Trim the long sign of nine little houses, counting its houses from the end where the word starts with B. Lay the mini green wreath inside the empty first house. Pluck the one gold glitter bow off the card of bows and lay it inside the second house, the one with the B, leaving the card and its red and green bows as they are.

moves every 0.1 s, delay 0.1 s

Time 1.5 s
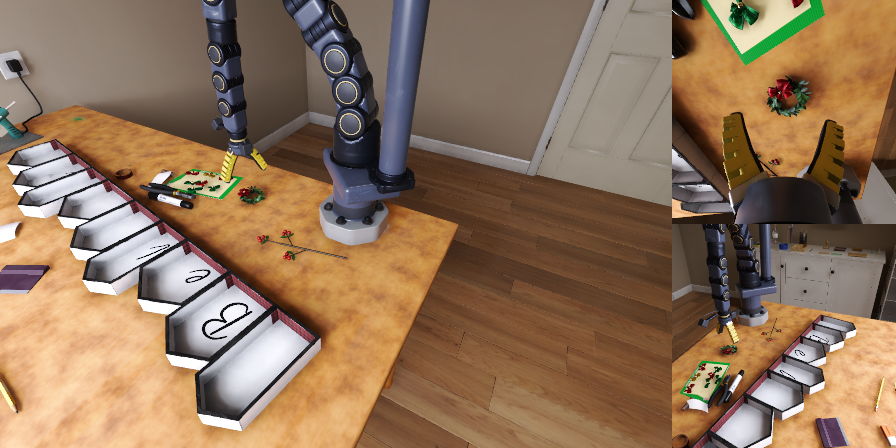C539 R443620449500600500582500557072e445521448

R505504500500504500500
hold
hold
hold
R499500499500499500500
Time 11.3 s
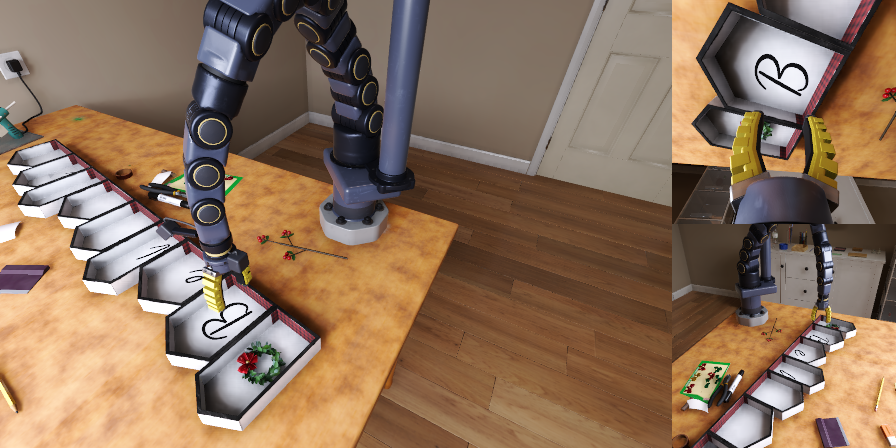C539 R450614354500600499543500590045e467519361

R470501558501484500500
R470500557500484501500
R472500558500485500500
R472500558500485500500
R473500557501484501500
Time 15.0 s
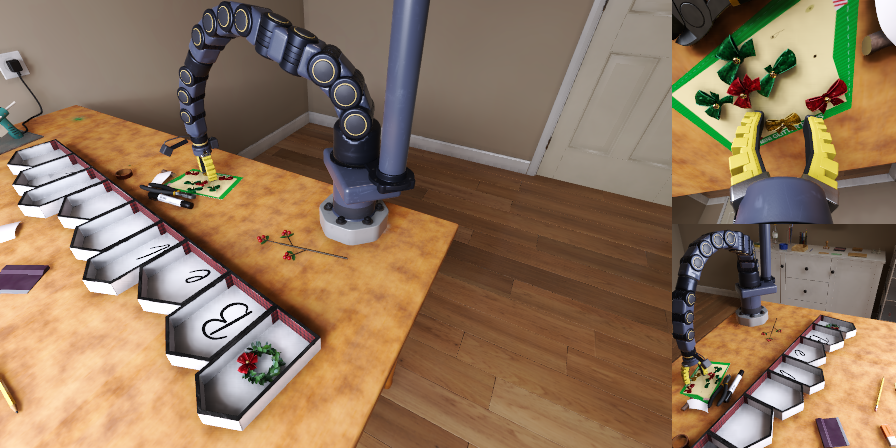C539 R406634478500600500442500581045e430544466

R500501500500500500490
hold
R500502499500499500495
hold
R500501499
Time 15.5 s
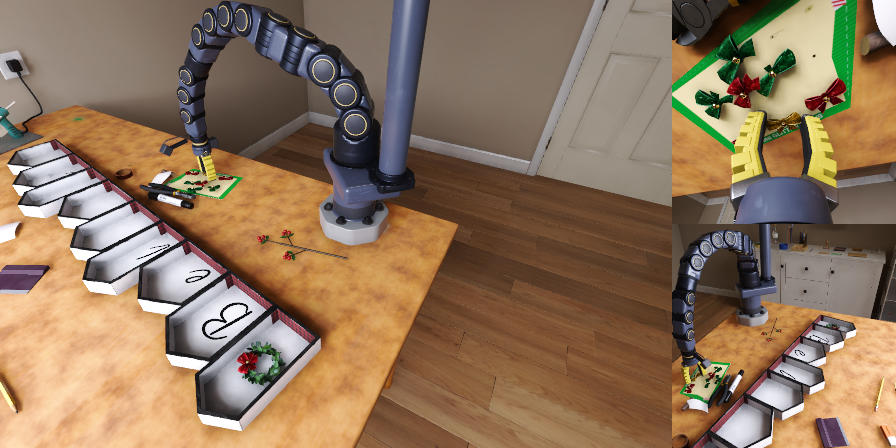C539 R406634478500600500442500581038e430544466

R500500500
R500499500
R500498500
R500496500
R500493500
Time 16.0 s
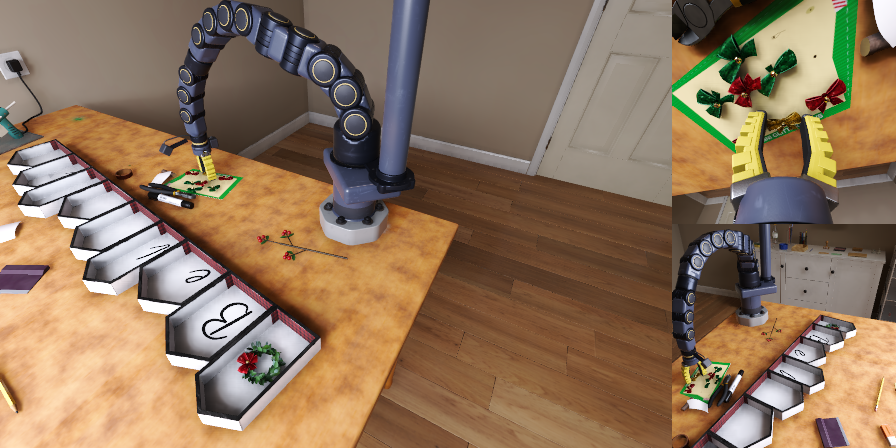C539 R406633478500600500441500581038e431543466

R500488500
R500484500
R500482500
R500483500
R501490500
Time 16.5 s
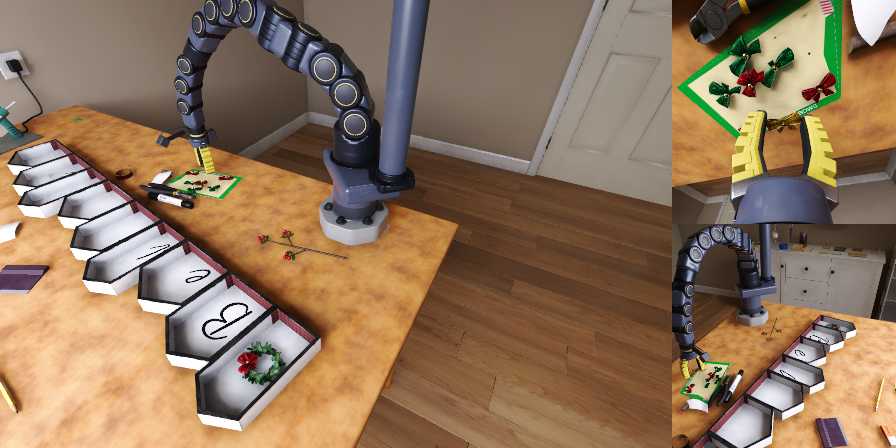C539 R406625478499600500441500581038e433536466

R501497500
hold
hold
R502493492500501500500
R505486483
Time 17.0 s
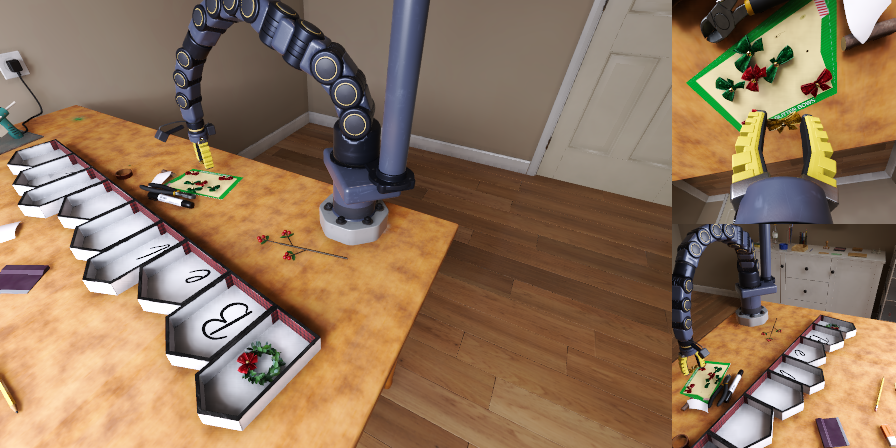C539 R407623476500600500442500581038e433534465

R509480470500502500500
R513478458
R516484451500502500500
R518493446499503500500
R519497443499503499500
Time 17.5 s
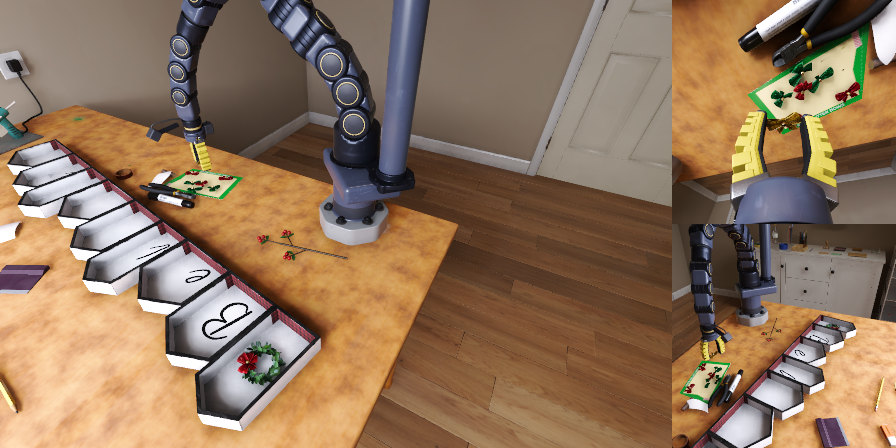C539 R413615457500600501444499583038e436523455

R519499443500502499500
R518500444500502500500
R518500443499503500500
R518501443499503500500
R519501444500502500500
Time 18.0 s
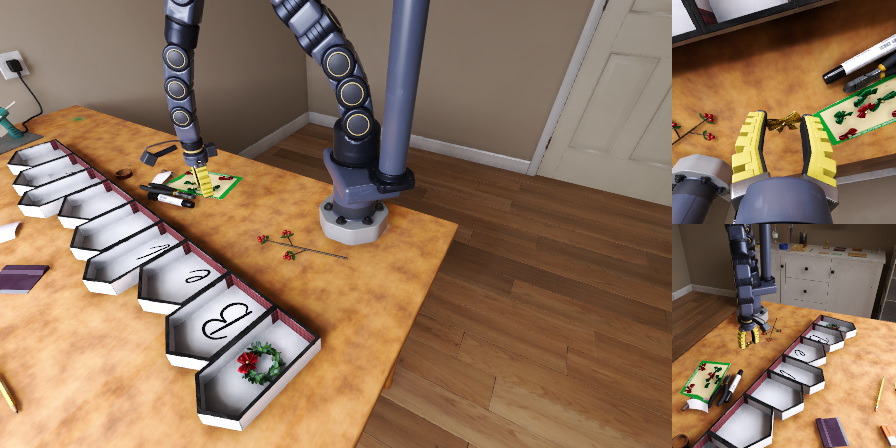C539 R422614425500600500449500586038e436518430

R519500444500502500500
R518500444499502500500
R518500444499502500500
R518500444499503500500
R518500443
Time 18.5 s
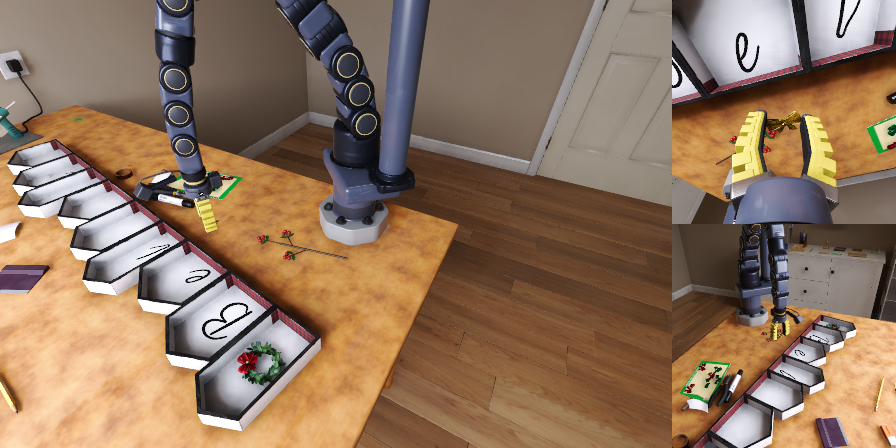C539 R433614391500600500453500588038e443517395

R518501444500502500500
R519501444500503500500
R519503444
R518508447499502499500
R516512451499502499500
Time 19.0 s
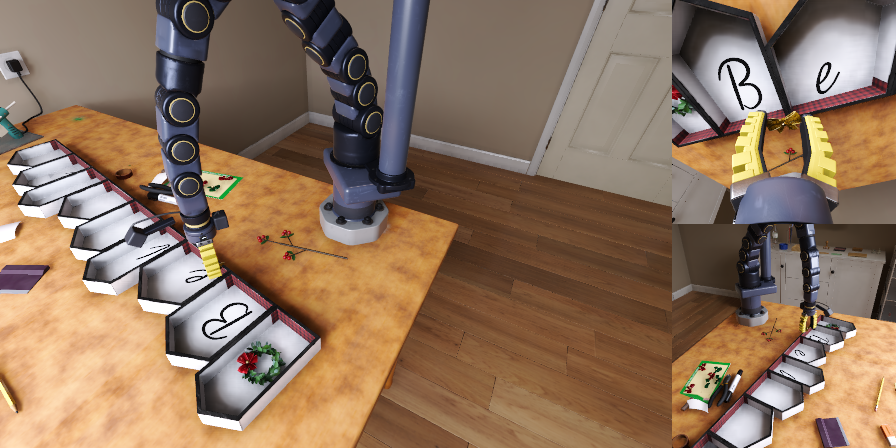C539 R442616361500600500457500590038e455520369

R513513463500502500500
R508511477
R504507488
hold
hold
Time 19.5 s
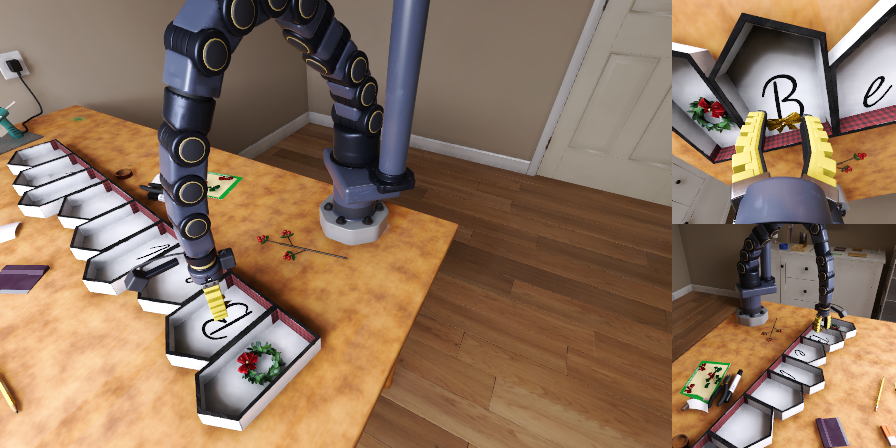C539 R446621349500600500458500591038e459525359

hold
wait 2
R500509500
R500518500
R500523501
R500523501
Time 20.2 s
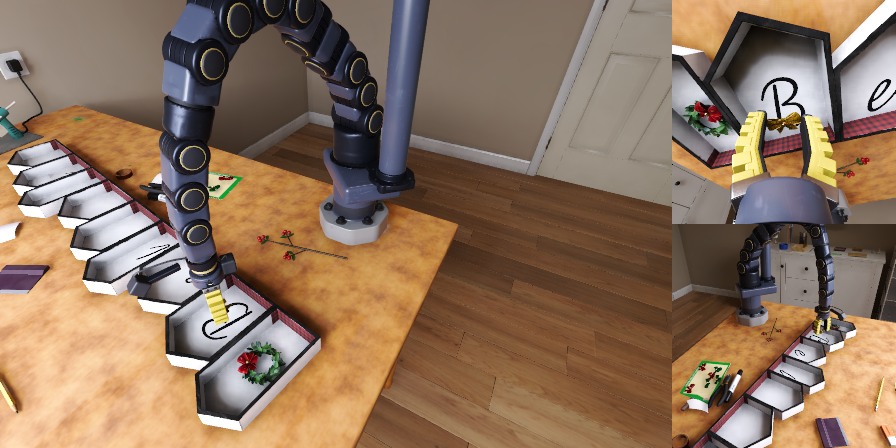C539 R446626349500600500458500591038e457531357

R500520501
R500513500500500500510
R500507500
hold
hold
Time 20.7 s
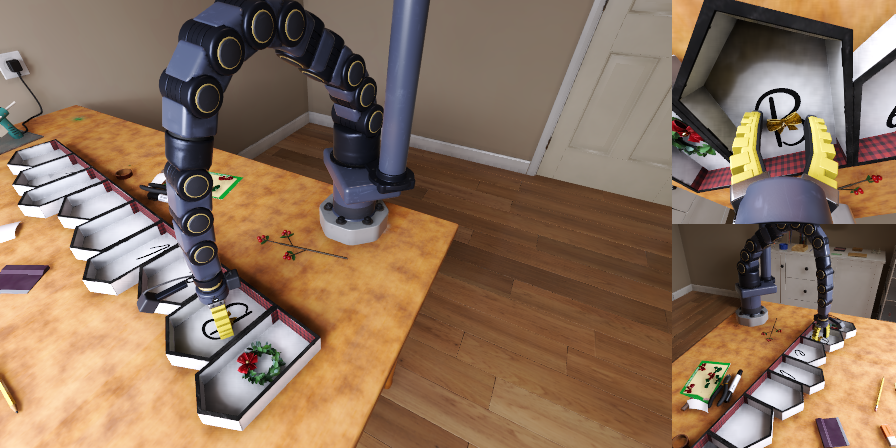C539 R446633349500600500458500591048e455537356

hold
hold
R500491500
R500480500
R500466500
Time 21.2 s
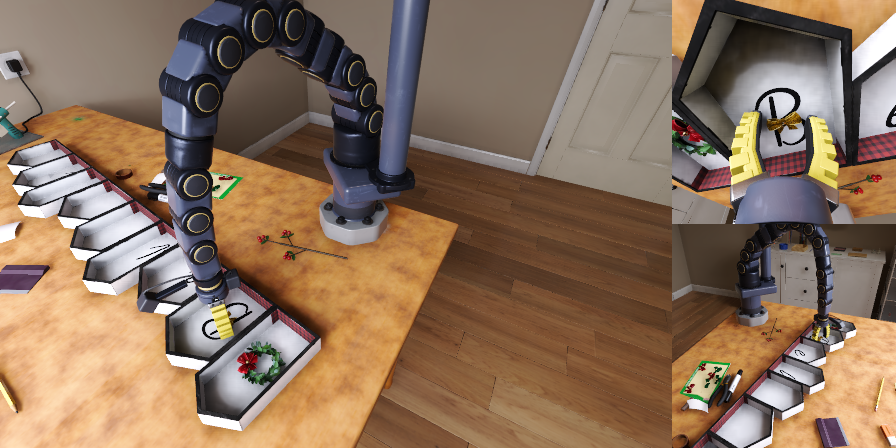C539 R446632349500600500458500591048e456535356

R502455502500500500540
R508452509500500500540
R512456514500500500531
R512467513
R510479511
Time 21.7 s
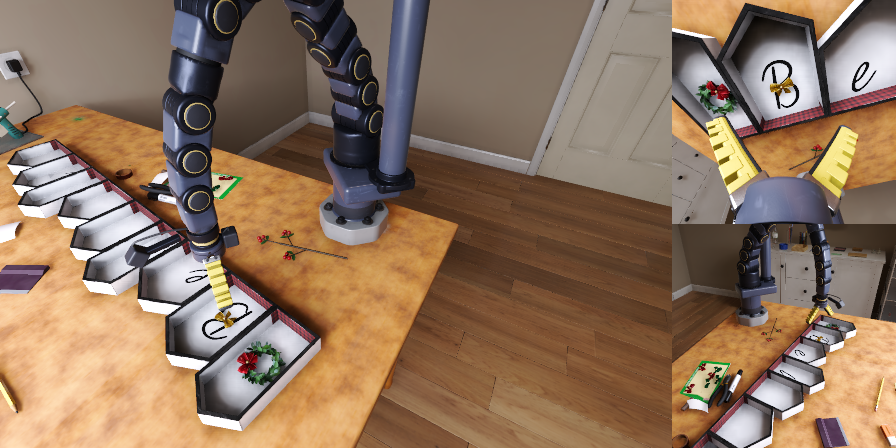C539 R449610353499600500458500591088e464515364

R505490506
hold
hold
hold
R500500500
